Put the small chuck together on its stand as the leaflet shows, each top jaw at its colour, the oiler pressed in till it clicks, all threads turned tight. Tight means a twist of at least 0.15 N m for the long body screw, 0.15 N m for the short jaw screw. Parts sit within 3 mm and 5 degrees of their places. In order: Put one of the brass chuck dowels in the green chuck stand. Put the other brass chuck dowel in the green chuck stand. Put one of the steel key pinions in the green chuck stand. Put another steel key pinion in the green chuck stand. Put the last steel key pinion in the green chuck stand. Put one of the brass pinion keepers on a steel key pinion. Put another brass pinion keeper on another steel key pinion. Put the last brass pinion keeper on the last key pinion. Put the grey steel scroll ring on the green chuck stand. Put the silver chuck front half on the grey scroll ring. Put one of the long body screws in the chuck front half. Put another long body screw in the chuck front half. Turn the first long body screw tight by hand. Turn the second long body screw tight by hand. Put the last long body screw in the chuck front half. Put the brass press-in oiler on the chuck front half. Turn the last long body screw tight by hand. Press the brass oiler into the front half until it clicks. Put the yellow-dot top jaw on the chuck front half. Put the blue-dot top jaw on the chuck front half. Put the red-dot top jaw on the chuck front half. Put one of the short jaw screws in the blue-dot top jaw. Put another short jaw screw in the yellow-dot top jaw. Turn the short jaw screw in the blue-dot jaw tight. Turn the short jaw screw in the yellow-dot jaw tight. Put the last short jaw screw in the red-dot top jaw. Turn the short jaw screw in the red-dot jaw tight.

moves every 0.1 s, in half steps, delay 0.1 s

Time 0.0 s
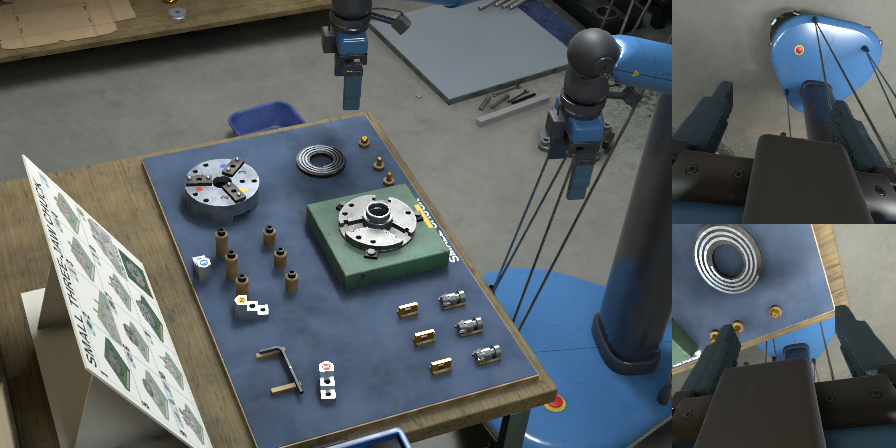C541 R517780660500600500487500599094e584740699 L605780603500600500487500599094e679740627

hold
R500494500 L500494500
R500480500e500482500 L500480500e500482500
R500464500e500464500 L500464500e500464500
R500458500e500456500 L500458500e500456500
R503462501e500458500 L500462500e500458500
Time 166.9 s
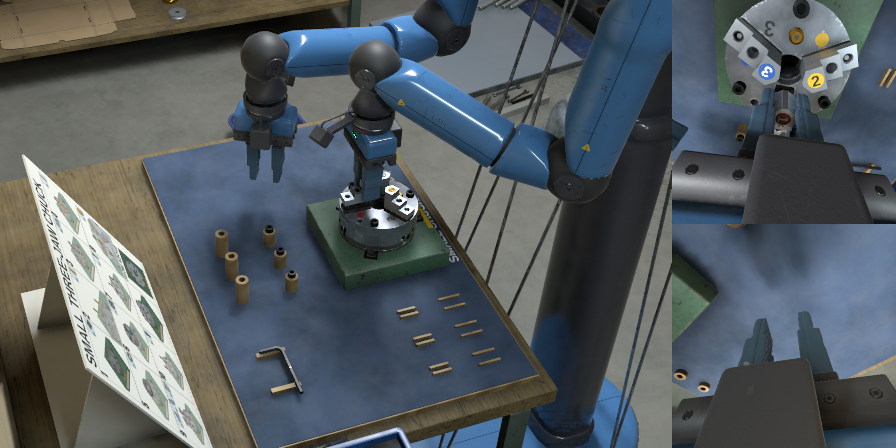C541 R484792613500600500401500517028e554740650 L524779589500600500535500406020e595740559

hold
hold
L502500499
L501502497498500501500
L501506497
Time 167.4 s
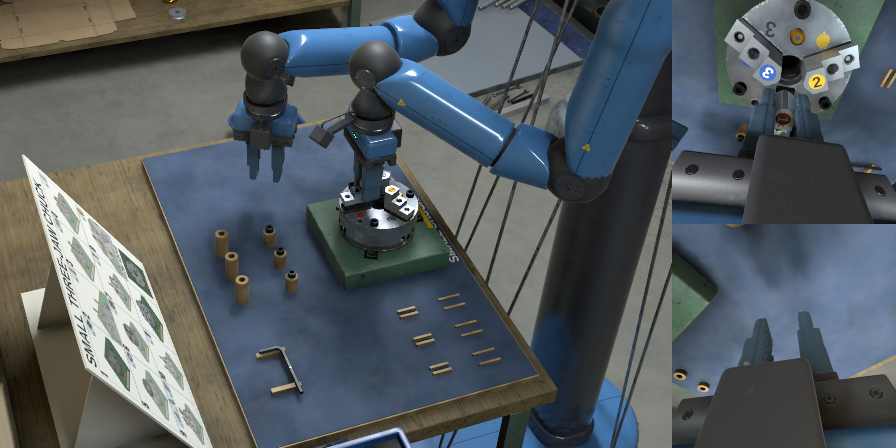C541 R484792613500600500401500517028e554740650 L524779589500600500535500406020e595740559

L500508500
L501508502
L501506502
L500504500
hold
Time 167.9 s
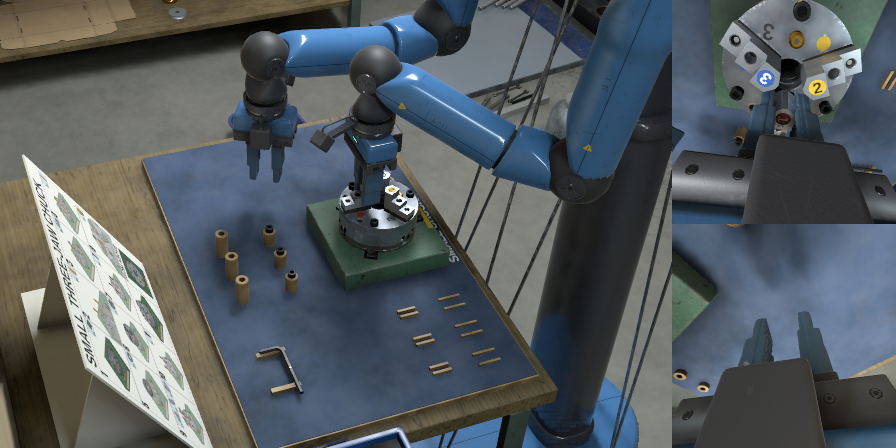C541 R484792613500600500401500517028e554740650 L524781589500600499535499406020e596741559

hold
R500500500500500500494 L500500500500500500510
L500500500500500500508
hold
hold
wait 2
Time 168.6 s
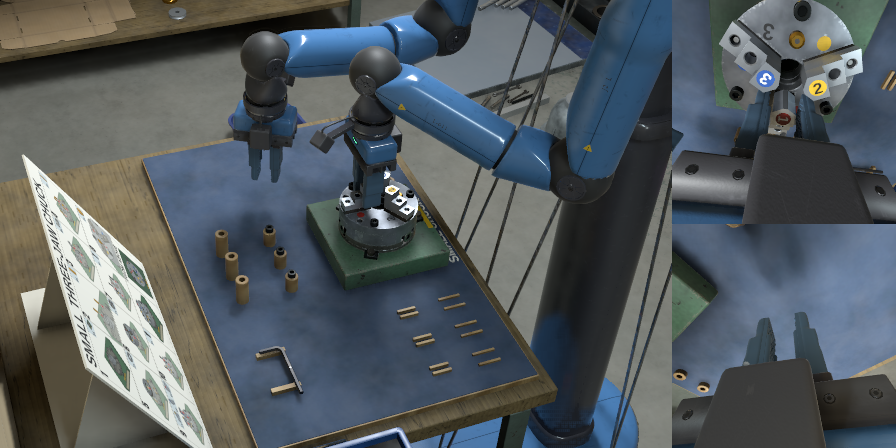C541 R483792613500600500401500517022e554740650 L524781589500600500535500406028e596741559

L500484500501500502500
L499456498
L492452491501492502500
L481476476500478500500
L466504456499460498500
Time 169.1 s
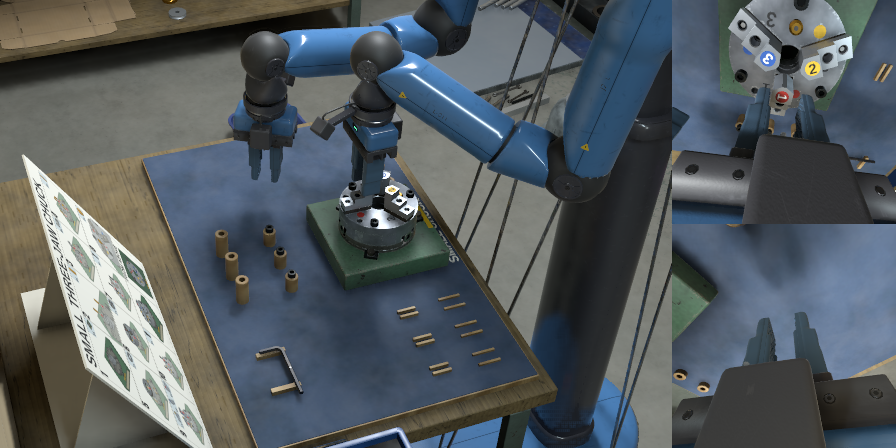C541 R484792613500600500401500517022e554740650 L523774588499600500538501407028e594740559

L448522435499442498500
L436532423499430498500
L431538416500426500500
R502500488 L434542417500426500500
R503498472 L438542422500430500500
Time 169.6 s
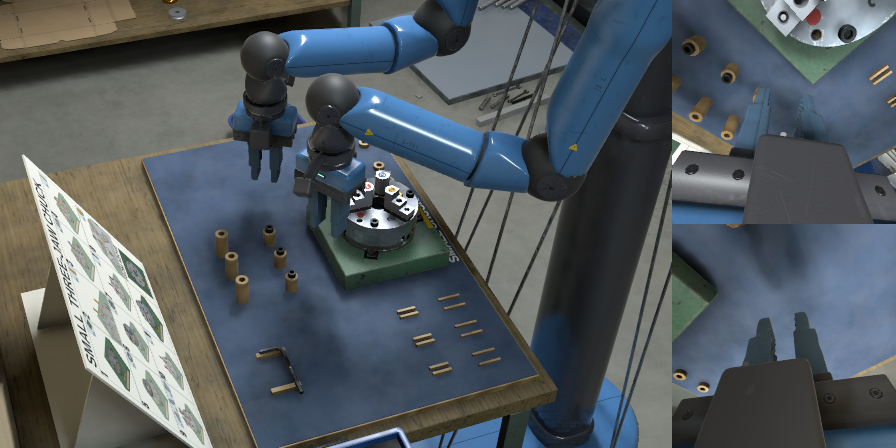C541 R484792613500600500401500517022e554740650 L507782567500600500585500447028e586739558

R507500445 L449542437499444503500
R511506415 L467542458499462503500
R512512412 L483532477498480501500
R508520433 L494514492
R506520463
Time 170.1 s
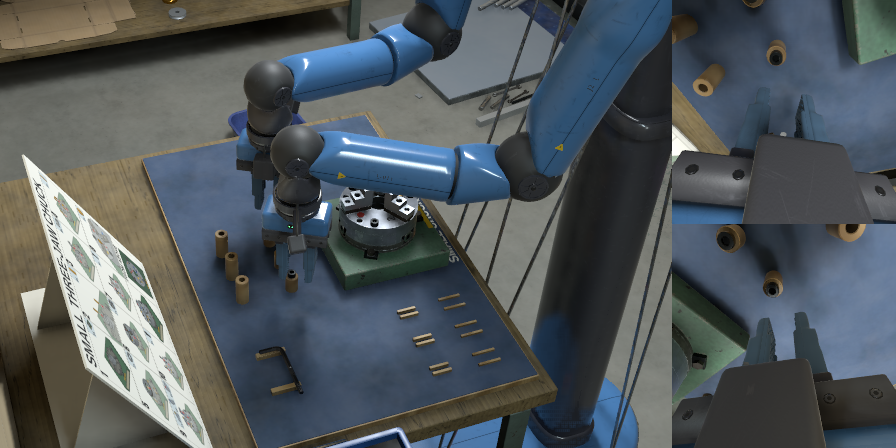C541 R486794595500600500401500516022e550739644 L497792554501600500599500483028e577737555

R503510488
hold
hold
hold
R499512498
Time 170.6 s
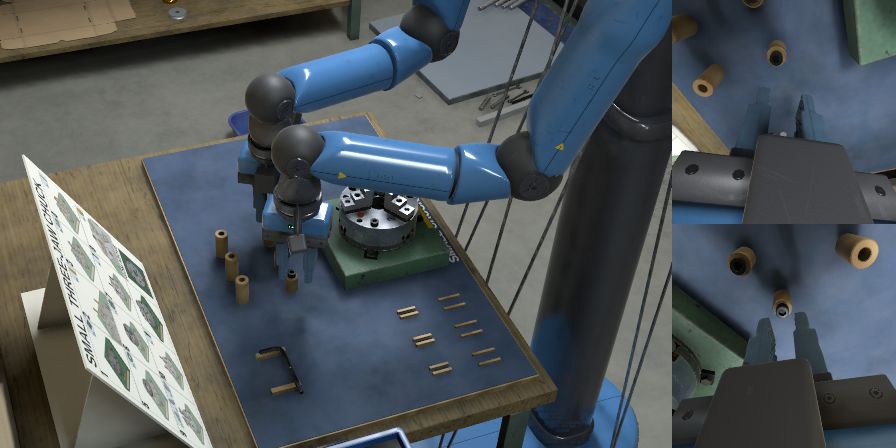C541 R486796592500600500401500517022e549738642 L497792555500600500599500483028e577737555

R499522498
R500518500
R500510500
hold
hold
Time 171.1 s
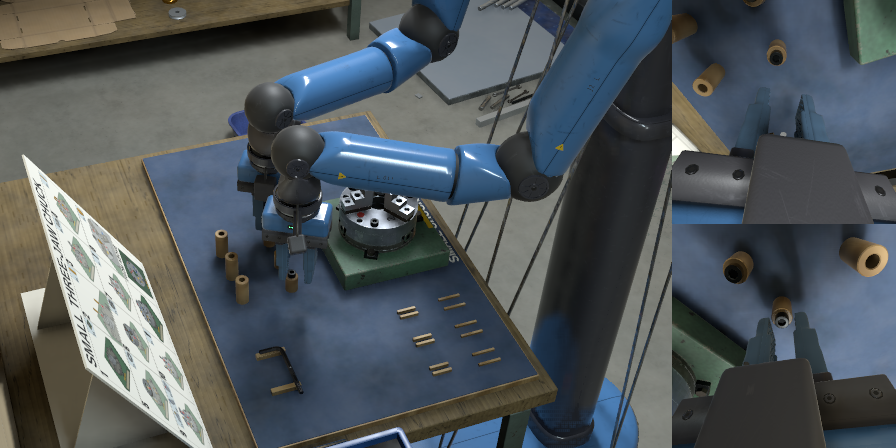C541 R486800591500600500401500517022e548738642 L497792555500600500599500483028e577737555

hold
R500500500500500500478 L500500500500498500494
hold
L500500500500500500500
hold
hold
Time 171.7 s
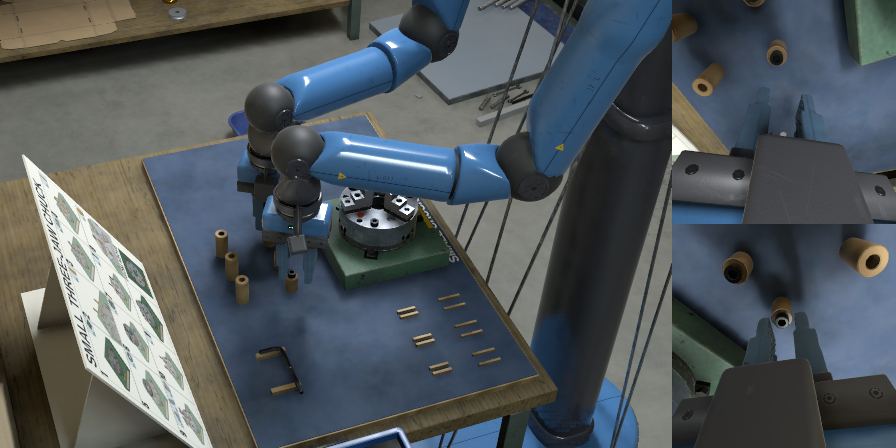C541 R486800591500600500401500517016e548738642 L497792555500600500599500484022e577737555

hold
R500482500 L498504505
R500448500 L495510518
R510430502500498500500 L491516525
R522430506500496500500 L488518529
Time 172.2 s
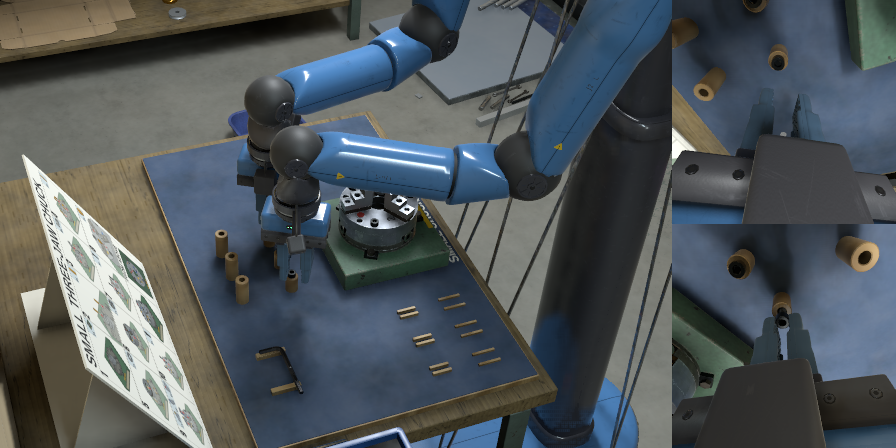C541 R486797591500600500401500517011e548738642 L497793556500600500599500484022e577737555

R544434512500492500500 L492514523
R572436517498488501500
R599440523496484502500 L501500502
R611446526495482504500
R613454525494482507500
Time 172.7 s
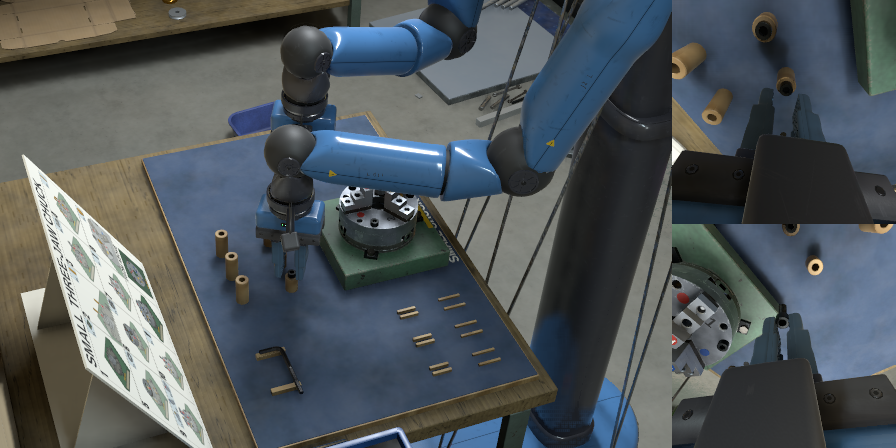C541 R498778595498600498400499509011e559740649 L495796561500600500599500484022e575736557

R611460524492482506500
R595472522493482503500
R571488518498486501500
R544506512503492497500
R520524507508498492500
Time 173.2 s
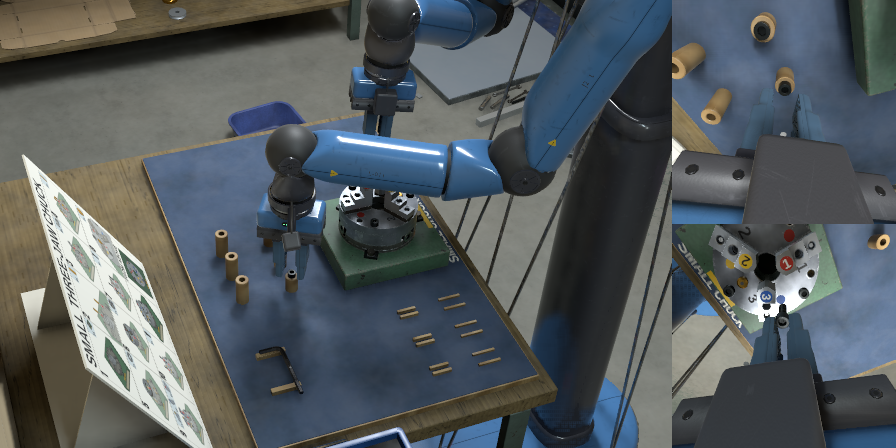C541 R528767602493599492401493492011e574740667 L495796561500600500599500484022e575736557

R507526501508500494500
R502512499
hold
hold
hold
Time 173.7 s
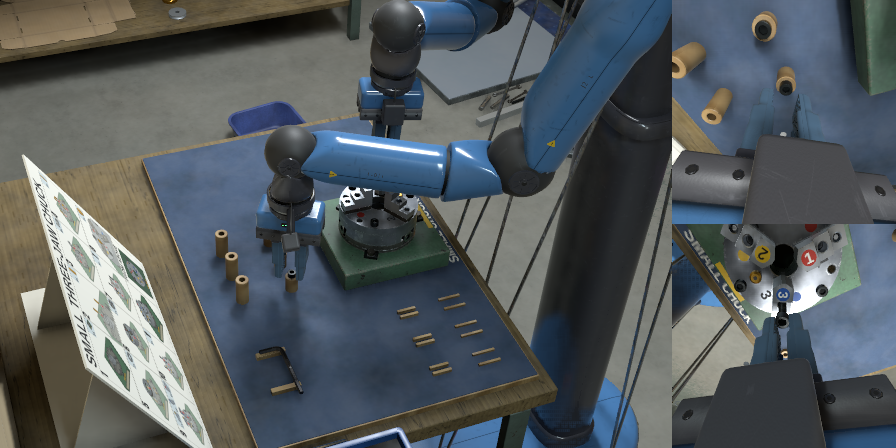C541 R531772603497600496400497491011e574740668 L495796561500600500599500484022e575736557

hold
R499502498499500498500 L500510500
R501504497 L500522500
L500518500
R500504500502500499500 L500508500
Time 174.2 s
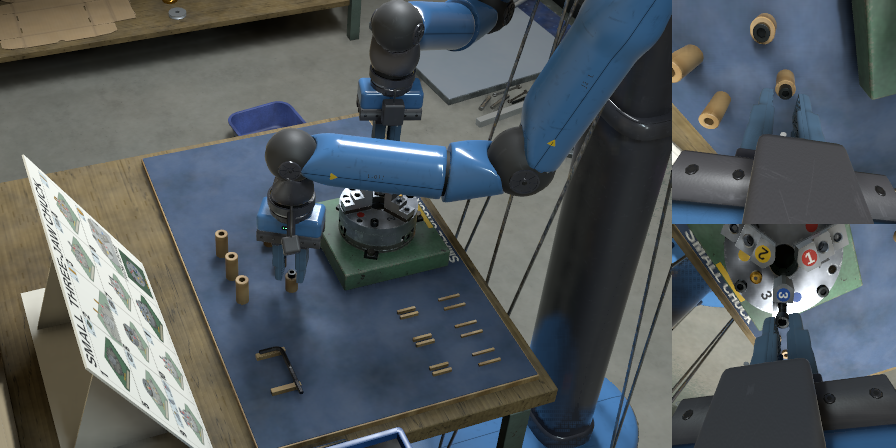C541 R531772603498600496400497491011e574740668 L495799561500600500599500484022e575736557

R500508500503500497500 L500504500
R500512500505500496500
R500516500506500498500
R499520498504500498500
R499520498
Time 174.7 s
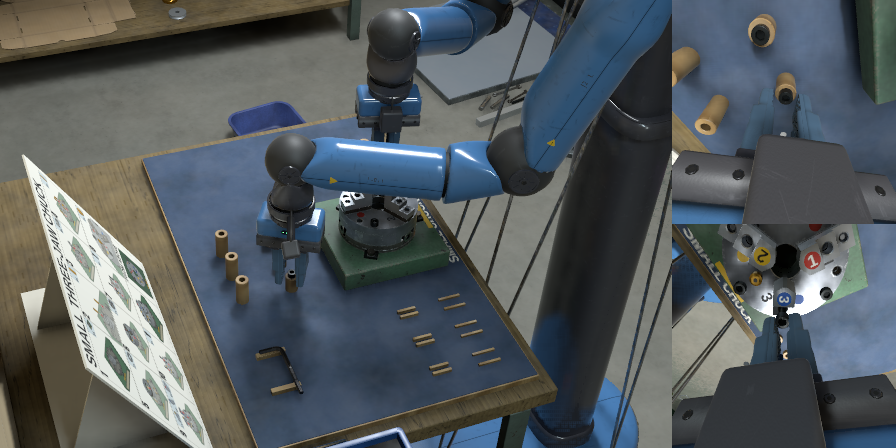C541 R531775603500600499400500491011e573740667 L495800561500600500599500484022e575736557

R500516500
hold
hold
hold
R500506500502500499510 L500500500500500500478
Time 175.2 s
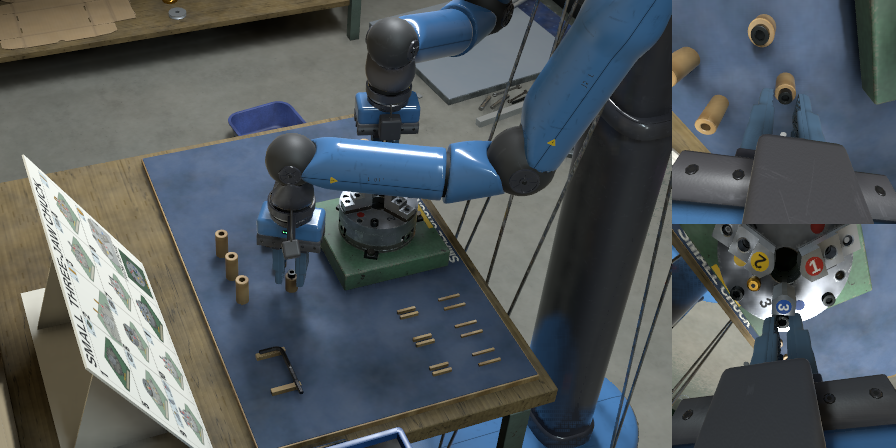C541 R531778602500600499400500491011e573740667 L495800561500600500599500484022e575736557

R500506500502500499509
hold
R500502500
hold
hold
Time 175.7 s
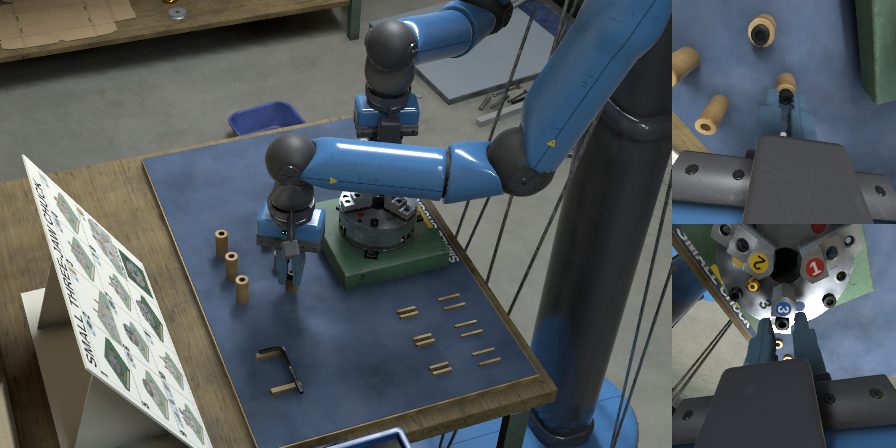C541 R531778602501600500400501491020e573740667 L495800561500600500599500484012e575736557

R501498502500498500500 L500494500
R499498507500494500500 L500464500
R497496512501488502500 L500434500500498500500
R496498517501484502500 L506428499500484500500
R499502518500482500500 L515434500500466500500
R509502516500478500500 L528440499499442498500
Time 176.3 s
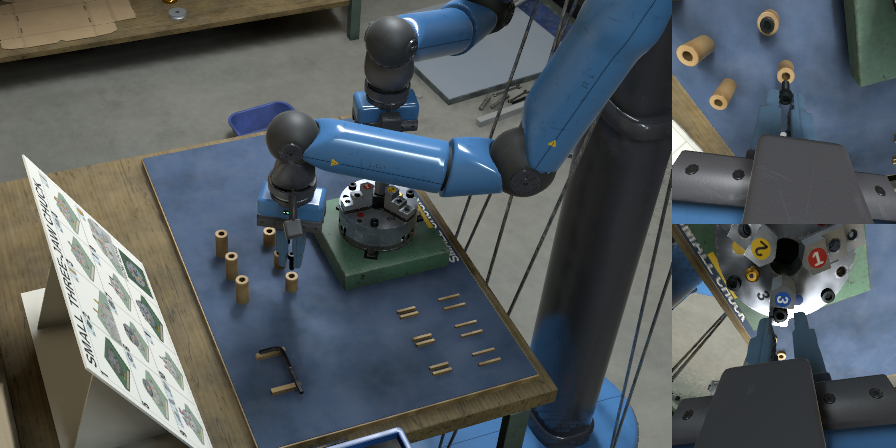C541 R530778604500600501401500484020e574740668 L495790561500600500599500486011e575736557

R520500511500476500500 L536446498501420497500
R525502509500472500500 L540462498502408499500
R522502506500472500500 L540476498500406500500
R511500495500482500500 L539482499499410498500
R501500482 L534482498500416500500
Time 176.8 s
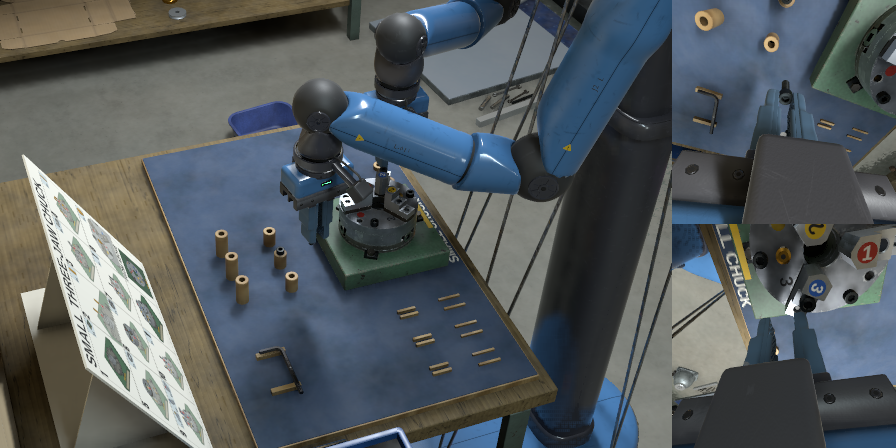C541 R535778608500600500409500459020e577739673 L505776560499600500580500559012e582738556

R507500460 L525482498502438504500
R521500443 L514482498502462506500
R521498458 L507490495502482504500
R511498491
R495500528
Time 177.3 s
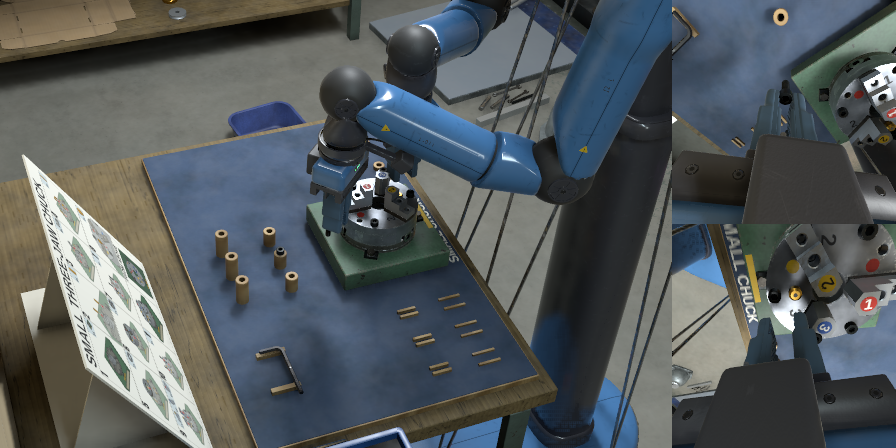C541 R538779600500600501410500457020e572740669 L511771561496600500542501591011e588740556

R480500550 L499500503
R478498535
R485498504
R504500468
R519500444
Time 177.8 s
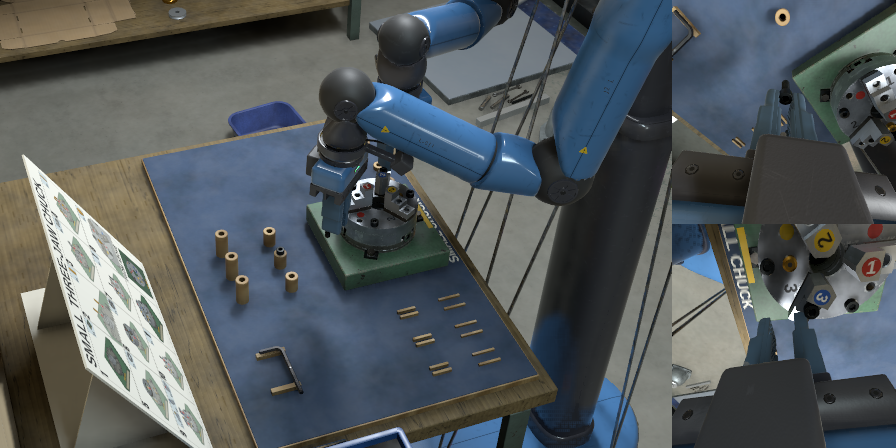C541 R535778606500600500410500457020e576739671 L511771560496600500542501591011e588740556

R520500456
R513500490
R497500528
R480500550 L501498502500498500500
R478498535
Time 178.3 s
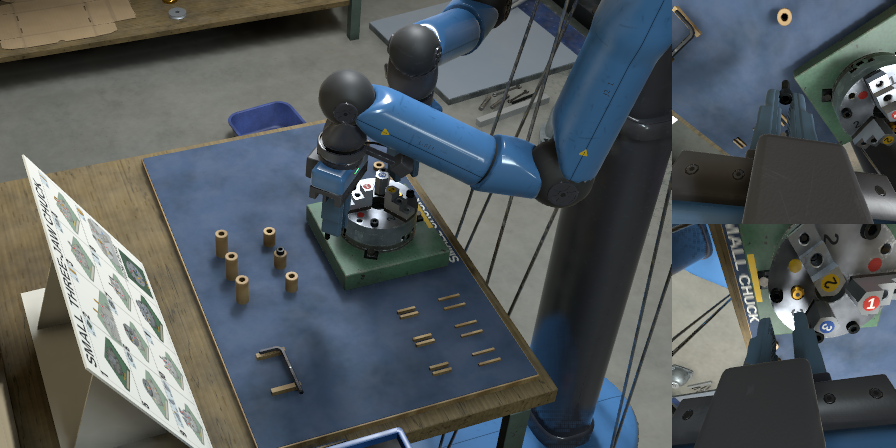C541 R538778602500600501410500457020e574739671 L511772559496600501542501591011e588740556

R485498504
R503500466 L500500500
R521500443
R522500456
R513500490
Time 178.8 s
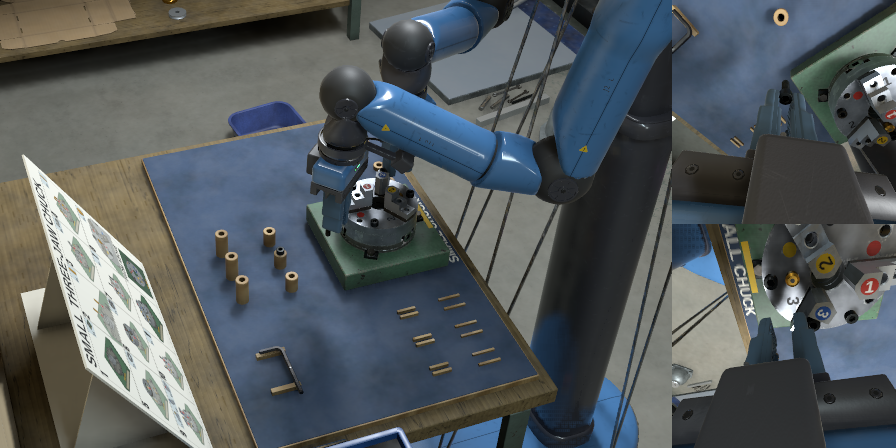C541 R537778602500600501410501457020e573740669 L511771561496600500541501591011e588740556

R496500530
R481498552
R478498535
R484500503
R503500466
